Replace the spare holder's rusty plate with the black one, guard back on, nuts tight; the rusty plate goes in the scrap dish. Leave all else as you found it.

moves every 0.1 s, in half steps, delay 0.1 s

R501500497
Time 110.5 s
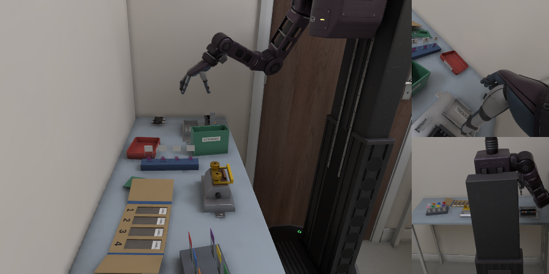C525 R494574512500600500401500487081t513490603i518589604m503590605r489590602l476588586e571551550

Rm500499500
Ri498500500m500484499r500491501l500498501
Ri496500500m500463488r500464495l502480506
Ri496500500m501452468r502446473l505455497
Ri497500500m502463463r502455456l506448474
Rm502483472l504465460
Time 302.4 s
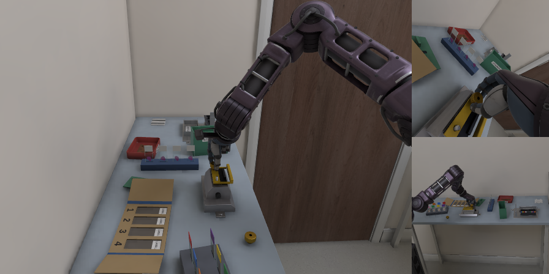C525 R510598415500600500479500598019t513523605i519555605m504553605r492536547l482535543e561509413

R503498501501380502500t500495499i500507500m500507500r500500502l500499502
R503500498500374500500i501504500m502507500r500499505l500499503e584506549
R502500496500372500500m502504500r500499504l500498505e566492527
R500500496500372500500t500500501i501500500l500499503
R501498497501372502500t500501501m501500500r500500502l500500503
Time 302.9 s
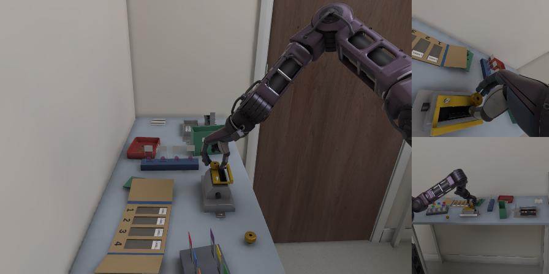C525 R510598415500600500409500542032t513516604i519561605m504561605r492534551l482534545e578509424

R499498498501374502500l500500501
R501498497500374500500t500501500r500500502l500500501e443498469
R500498496499374498500r500500502l500500501
R502500496498374497500
R502500496499374498500t500507500i500494500m500494500r500500502l501499502
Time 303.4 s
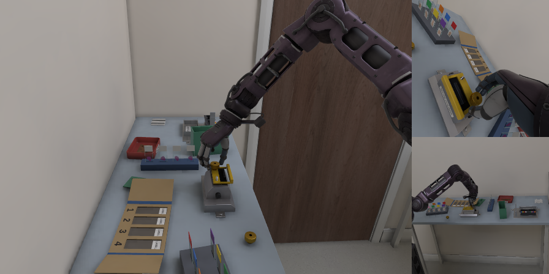C525 R510598415499600501420500440031t513517605i519561605m505561605r492534553l481533548e570505418

R502500496499374498500t500504500i500498500m500498500
R502498496499382498500t501514497i500493499m500494498r500500499l501500500e430558475
R502498496499422498500t500505500i501500500m500495500r500500501l501500500
R502498496499466498500t500501500m501500500
Rt500510497i499493498m500496499r500501500
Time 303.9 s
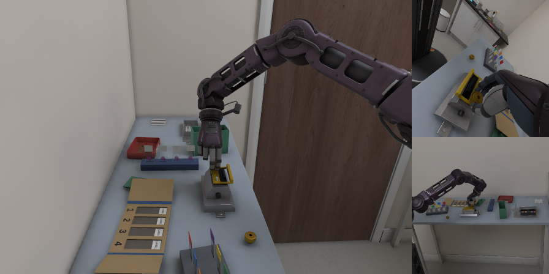C525 R510598415500600501504501400021t513524604i520558605m505556605r492534555l482533549e555518414

Rt501522491i498488496m500492496r500500497l500500498
Rt501518494i498490498m499492497
R502498496500518500500t502520492i499489497m500491496
R502498496500546500500t503520492r500500498l500500498
R502498496501570502500t503522491i498487496m500489496r500500498
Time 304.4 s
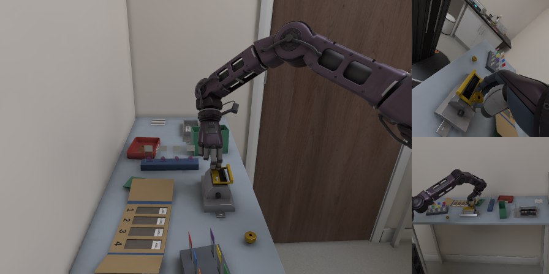C525 R510598415501600500504500400019t512525604i520557605m505556605r492533553l482533548e555518414

R503496498501580502500t504526490i498487496m499488496r500500498l501500498
R501496497500580500500r500500498l501501498
R501498497500580500500t505527489i498486496m500487495r500500498
R501498497500580500500t505528488r500500498l500500498
R501498497501580502500t505529486i497485495m500487494r500501498l500500498
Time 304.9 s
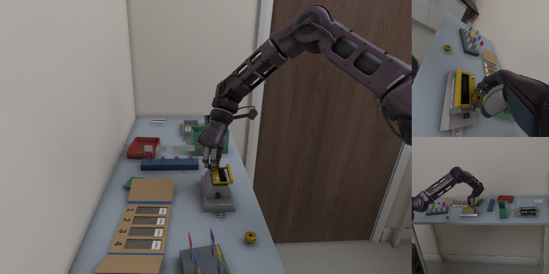C525 R510598415501600500444500417018t512525604i521555605m505555605r492533550l483534545e566510418

R501498497501580502500t505531486
R501498497500580500500l500501499
R499498498500580500500r499501499
R499498498500580500500
R499498498501580502500
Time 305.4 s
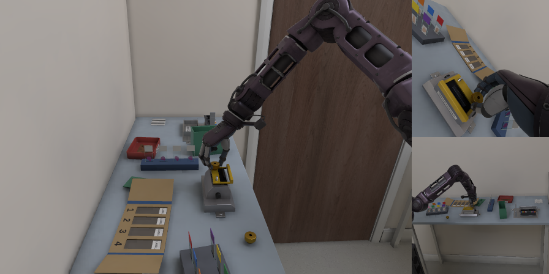C525 R510598415500600500404500471018t512525604i521555605m505555605r492534548l482534543e575504419

R499498498503580501500
R499498498502580499500
R497498499502578499500
R497498499500580500500t507531486r500501499l500501500
R497498499501580502500e460510489
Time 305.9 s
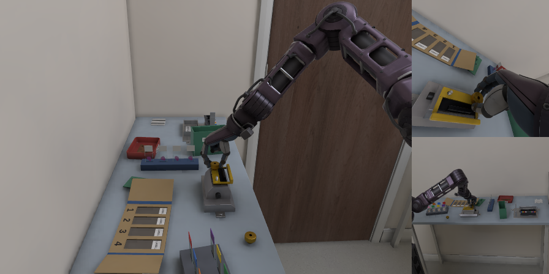C525 R510598415500600500407500538018t510525604i521555605m505555605r491535547l482534543e579509424

R497498499503582501500t511531486
R497498499503580501500
R497498499500570500500t513530485i496485494
R498498501500550500500
R498498501502536499500t515530485
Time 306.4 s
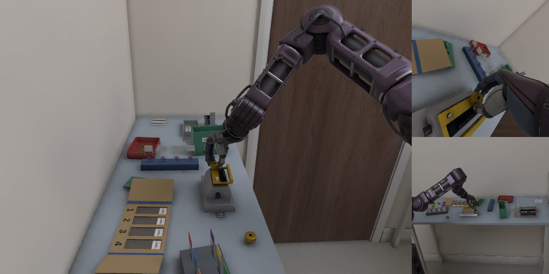C525 R510598415500600500450500587016t507526604i521555605m505555604r491536547l482535543e568511420

R502498499500488500500
hold
Rt516531485
hold
hold
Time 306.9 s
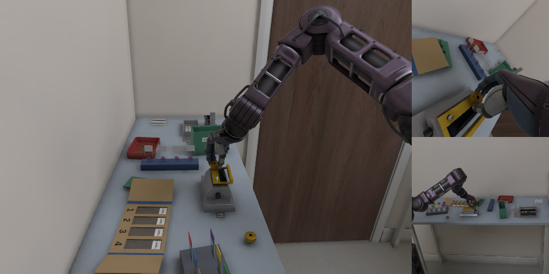C525 R511598415500600499452501587017t510526604i519556605m505554604r491536547l482535543e568511420

Rt508518494i499490497m499493497
Rt501502500i500499500m500499500
Rt500498500i500502500m500502500
Rt500497500i499504500m501504500
Rt502493500i499507500m500507500r500500501l500500501
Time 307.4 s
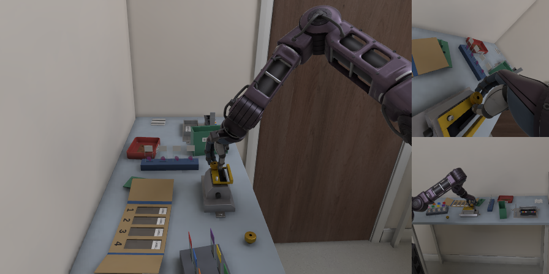C525 R511598415500600500452500588021t509523604i520557605m505555605r491536547l482535543e568511420

Rt503493500i500506500m500507500r500499503l500498502
Rt503495500i500501500m500503501l501497503
Rt502498500r500499505l500499503
R501494497500484500500t501500500l500500502
R501480494500454500500r500500503l500500502e543492520
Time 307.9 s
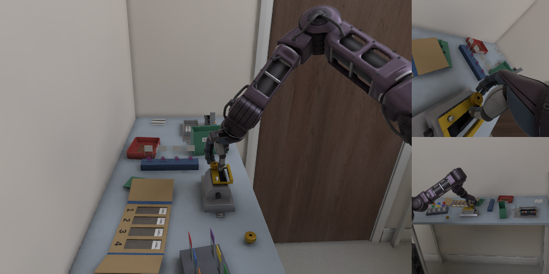C525 R510598415500600500451500587032t512517604i519562605m505561605r492534551l482533546e568511420

R504466488500428500500t500499500i501502500m500502500e566486527
R511462479501416502500r500500502l500500501e573482523
R517468459501416502500l500500501
R524480433500422500500l500500501
R533490409502426499500r500500501l501500501
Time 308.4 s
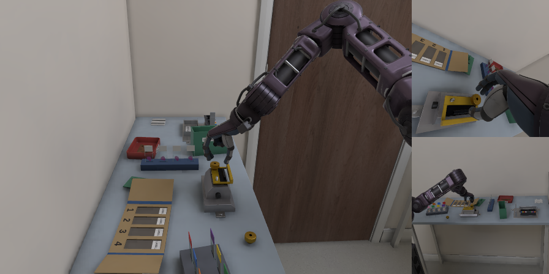C525 R512591410500600500410500544035t512516604i520563605m505563605r492534554l482533548e581507424

R540498390502424499500l501500501
R544500381500418500500r500499501
R544500377499416498500l500500501e486484485
R543504379499416498500e472480477
R539512389499420498500e458484474
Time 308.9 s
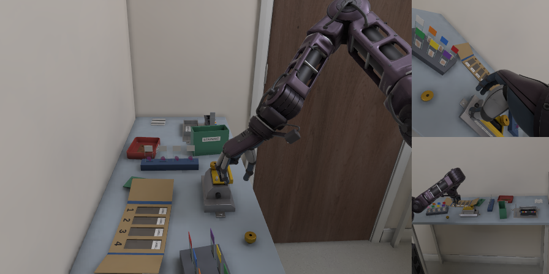C525 R522590383500600501403500478035t512516604i520563605m505563605r492534556l482533549e584505424

R533526409499432498500
R524548436499458498500
R515560463498480501500
R505556485
R501540494
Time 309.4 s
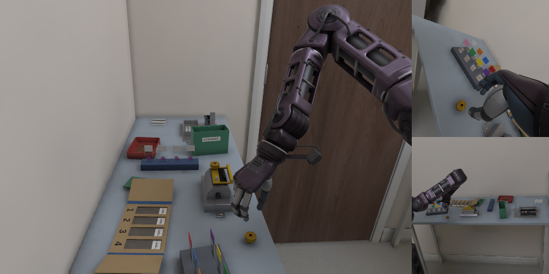C525 R529600366500600501419500441035t512516604i520563605m505563605r492533556l482533550e574510423

R501520497
hold
hold
hold
R502518499
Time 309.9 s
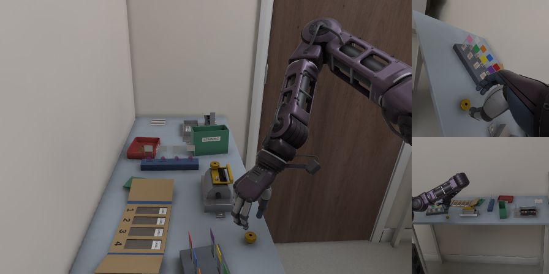C525 R529604366499600500419500441035t512516604i520563605m505563605r492533556l482533550e572517425

R502536499
R502546499
R501542497t500505500i500494500m500494500
R502536496t500511500i500488500m500488500
R501530497t500511500
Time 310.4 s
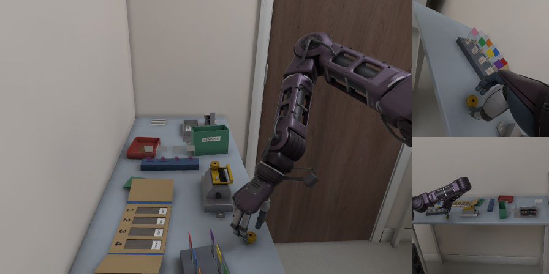C525 R529612366500600500419500441030t512518604i520561605m505560606r492533556l482533550e570526427

R502518499t501504500i499498500m500498499
Rt501507498i499499499m500499498r500500498l500500499
Rt501509497m500498498l500500498
Rt501512497i499494498m500494498r500500497l501500498
Rt501512497i499493498m500493498l501500498
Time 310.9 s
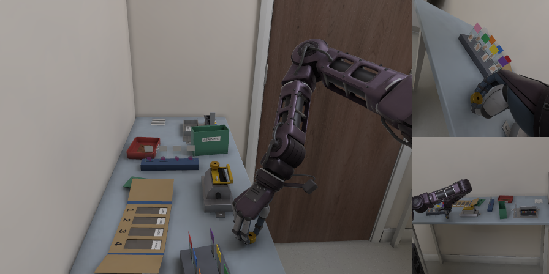C525 R529615366499600500419500441020t512524604i520556605m505555605r492533554l482533548e570530428

R501492497t501512497i499492498r500500498l501501498
R501476497t501514496i499492498m499493498r500500498l500500498
R498450497t501515496r500500498l500500498
R500424496
R501408497502500499500m500493498r500500498l500500498e522392470
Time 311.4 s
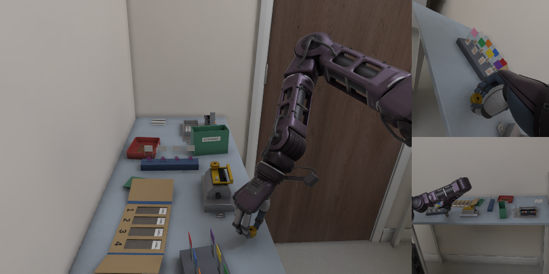C525 R529609366499600500419500441019t512524604i520555605m505554605r492533551l482533546e571526427

R500400500
R493410511502492499500
R485426528500476500500r500501498l500501499
R468452555500454500500
R453474581498432501500e464450431
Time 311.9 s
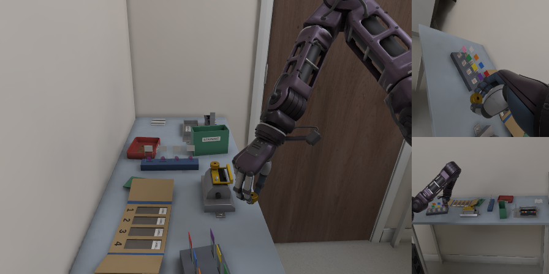C525 R527588370500600500426500433019t512524604i520555605m505555605r492534549l482534544e577497416

R447496596500416500500e451516486
R450508609501408497500e452566532
R453510607502414496500e448580537
R458508592502426499500r500501499l500501499e445576522
R469508564502446499500e450560507
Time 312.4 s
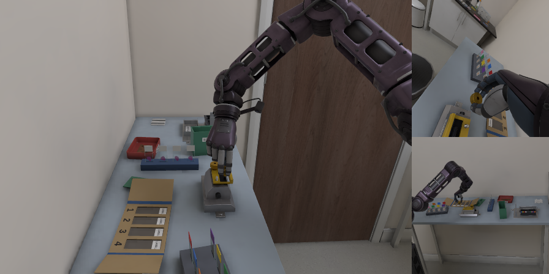C525 R514588394500600500486500401019t512524604i520555605m505555605r492534548l482534543e567500411

R483514537500466500500
R492516517500484500500
Rr499501500
hold
hold
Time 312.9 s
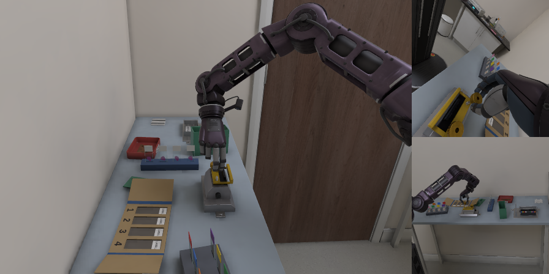C525 R511591402500600500507500400019t512524604i520555605m505555605r492535547l482535542e559510413

hold
hold
R502510499t501520493i498490497m500490496
R501522497t501521493i498489497
R501526497m500489496
R501518497
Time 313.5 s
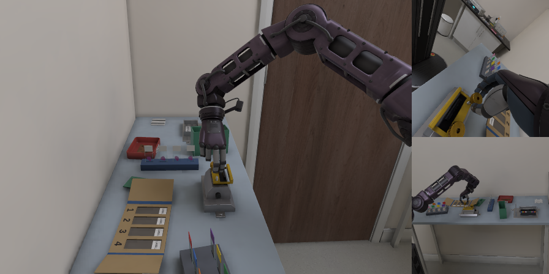C525 R511593402500600500507500400018t511524604i520555605m505555605r491536547l482535542e558511413

R502514499t503522492
R503512498
hold
R501502497
hold
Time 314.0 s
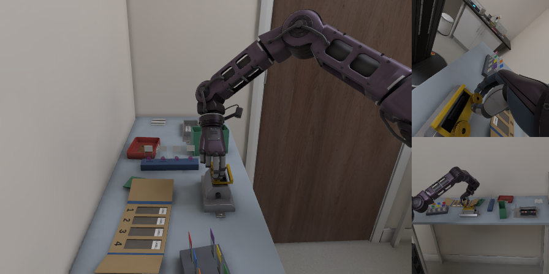C525 R511597402500600500507500400018t511524604i520555605m505554605r491536547l482535542e557513413

hold
R501502497501550502500
R501502497501600502500
R501500497500630500500
R501502497500632500500
R498502497500632500500
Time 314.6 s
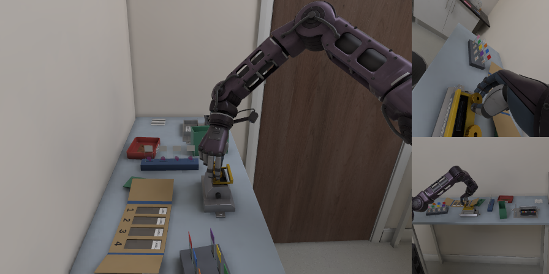C525 R511597402500600500456500410018t511524604i520554605m505554605r491536547l482535542e566508417

R498502497500632500500
R499502498500632500500
R499502498500632500500
R499502498500634500500e485526509
R499502498500632500500
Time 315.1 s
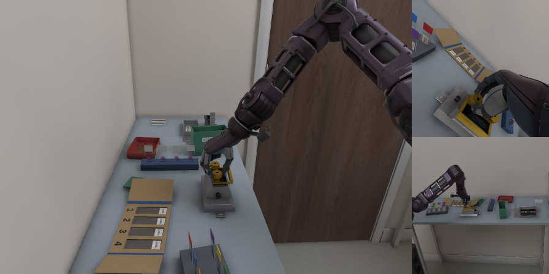C525 R511597401500600500400500501018t510523604i520553605m505553605r491536547l482535542e576504420

R499502498500632500500t505523492m499491496e422504457
R499502498500634500500t504518495i499493498m499493497
R499502498500632500500t501506498i500498499m500498499
R501502497500616500500t499499500i500501500m501501500
R501502497500534500500t499497500i500503500m501503500
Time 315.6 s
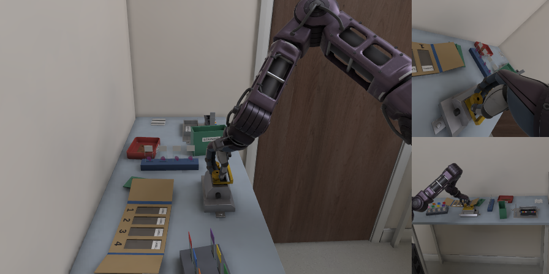C525 R511597402500600500457500590019t511523604i520554605m505554605r491536547l482535542e559506410

R499502498500440500500t500495500i500505500m500505500
R502498499500382500500t502495500i500507500m500507500r500500503l500499503
R503498498500366500500t503496500i500505500r500499503
R501498494500366500500t502499500m500503500r500498506l501498505e597512569
R500500493500366500500r500499503l500499502e577500541
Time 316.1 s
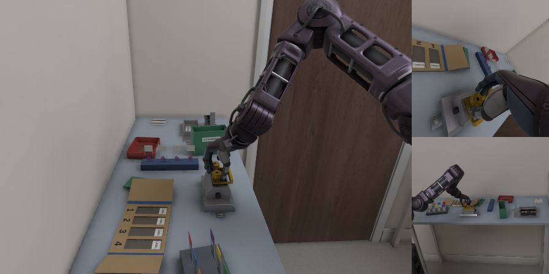C525 R511597402500600500427500569032t511517604i520561605m505561605r491535549l481534545e567507417

R500500496500366500500t500501500m500499500r500500503l501498503
R499498498501368502500r500500502l501499502
R499496498499368503500
R499498498500368500500t500505500i500495500m500495500r500499502l500500502e445490464
R501500497499368498500m500495500
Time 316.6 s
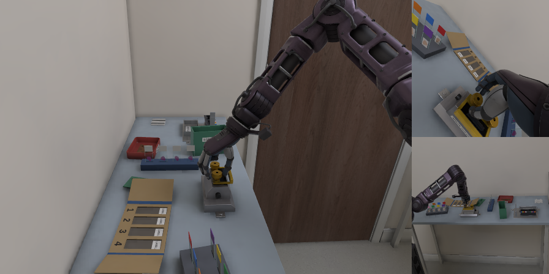C525 R511597402499600501407500463032t512517604i520561605m505561605r491534554l482532549e574503418

R503500498501368497500m500495500r500500501
R502500496499368498500t500499500i500495500m500495500
R504500495499384498500m500496500
R502500496499468498500t500504499i499498499m500498499e491524508
R503498498499560498500t501514497i499495498m500495498r500500498l501501498
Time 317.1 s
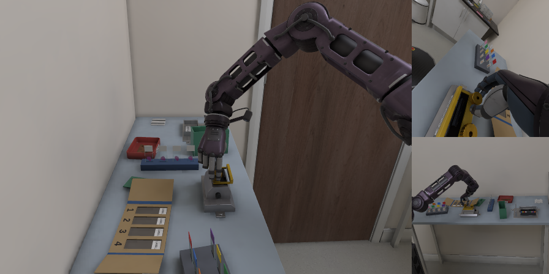C525 R510597402499600501490501401023t512520604i521556606m505554605r491534555l482532550e559510413

R503496498498620501500t502522494i498491497m499492496
R505496497498634501500t503521493i498490497r500500497
R501496494500636500500t504521494i498488497m499490496l501500498
R501496494500636500500t505521493m500490496r500500498
R501496494500634500500r500500498l500500498
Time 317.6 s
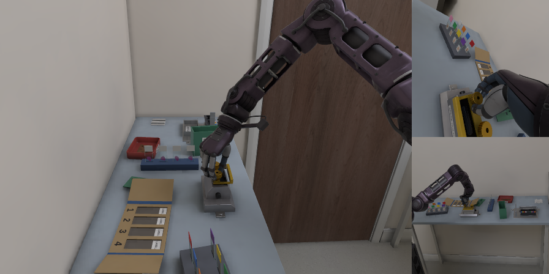C525 R511597402500600500422500438018t510523604i520555605m504553604r491534553l482533548e571504418

R502498496500632500500t506522492r500500498l500500498
R502498496500632500500
R501498494500634500500t507522492r500500498l500500498e454524491
R500498496500634500500
R500498496501634502500t505517495i499492497m500493497e408494435
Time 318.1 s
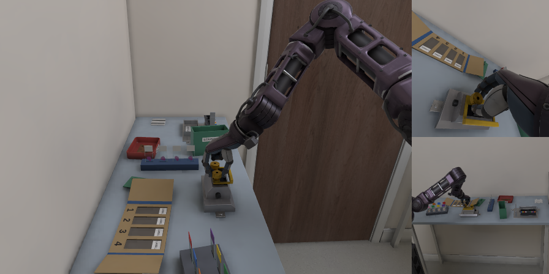C525 R511597402500600500410500544018t510523604i520554605m505552605r492534550l482533545e573508420

R500498496501634502500t501506499i500497499m500498499r500500501l500500501
R499498494501618502500t500499500i500501500m500501500
R497498495500534500500t500497500i500504500m500503500
R498498497499440498500t501495500i500506500m500505500
R503498498499384498500t503495500i500506500m500507500r500500502l500500501e574498562
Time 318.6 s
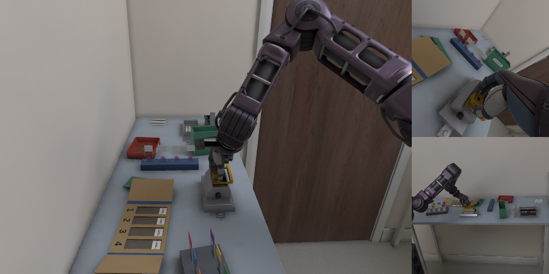C525 R511597402500600501478499598022t509521604i520556605m505555605r492534550l482533545e556507408

R505498497500368500500t503496500
R502498496500366500500t502499500i500501500m500503500l500500501e592506561
R501500494500368500500t501501500r500500502l500500501
R501500497501368502500l500500501e542478507
R501498497501368502500r500500502l501500501
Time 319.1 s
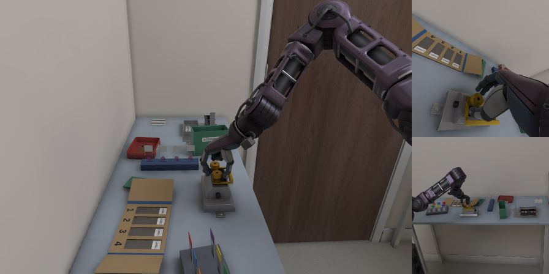C525 R511597402501600500404501529032t512516604i520561605m505561605r492534552l482533547e575508422

R499498498500368500500r500500502l501500501
R498498497499368498500l500500501
R501500497499366498500l500500501
R502498496499368498500t500505500i500496500m500495500l500500502
R504498495499368498500
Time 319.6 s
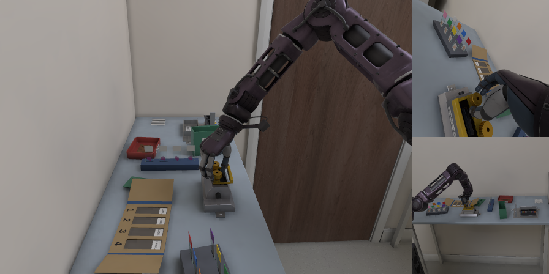C525 R510597402500600501432501426031t512517604i520561605m505561605r492533555l482533548e568504415

R504498495499378498500i500496500
R502500496499418498500t500504500i500495500m500495500
R502500496499464498500t500501500
Rt500502500i499499500m500499500
R503498498t501511497i499496498m500497498r500501499l500500499
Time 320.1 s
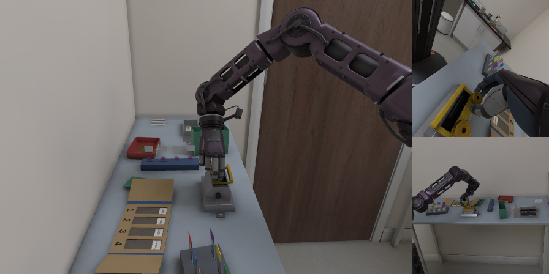C525 R511597401500600500507500400021t512521605i520556606m505555605r492533555l482533550e556512412

Rt502517495i499494498m500495497r500500497l501500498
R502498499500528500500
R502498496500576500500i499492498m500494498r500500498l501500498
R502498496501614502500r500500498l500500498
R502498496501630502500t502516495m500493498r500500498
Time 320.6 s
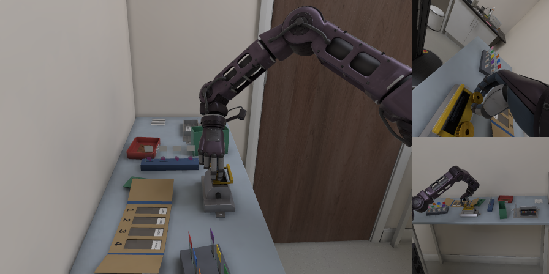C525 R511598402500600501487501401019t512523604i520555605m505554604r492534552l483533548e559510413

R501498497500632500500t503519494i498491497r500500498l500500498
R500498496498632501500t503521493m500492497r500500498
R500498496498634501500t504522492i498490497m499491496r500500498l500501498
R501498497500634500500r500501498
R500498496502632499500i499491498l500501498
